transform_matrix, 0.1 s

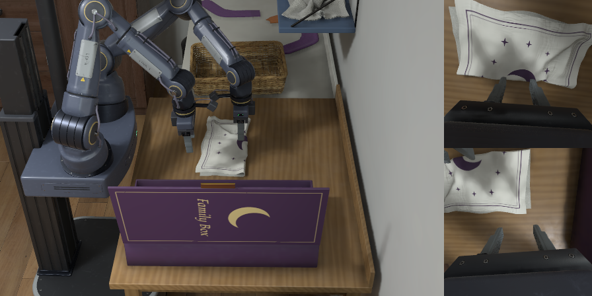R 378 -84 112, 7 7 -100, 2 -100 -7, 60. L 533 34 66, 0 0 -100, -1 100 0, 46. Base. Camera 594 -1746 1382, -6 79 -61, 100 5 -2
right matrix: 0.997 0.022 0.069 0.378 0.017 -0.997 0.072 -0.084 0.070 -0.071 -0.995 0.112; gripper: 0.060
left matrix: -1.000 -0.013 0.003 0.533 -0.013 1.000 -0.002 0.034 -0.003 -0.002 -1.000 0.066; gripper: 0.046
base: 0.000 0.000 0.000

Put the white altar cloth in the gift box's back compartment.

right matrix: 0.997 0.023 0.069 0.378 0.017 -0.997 0.073 -0.084 0.071 -0.072 -0.995 0.112
left matrix: -1.000 -0.005 0.002 0.534 -0.005 1.000 -0.002 0.035 -0.002 -0.002 -1.000 0.056; gripper: 0.049
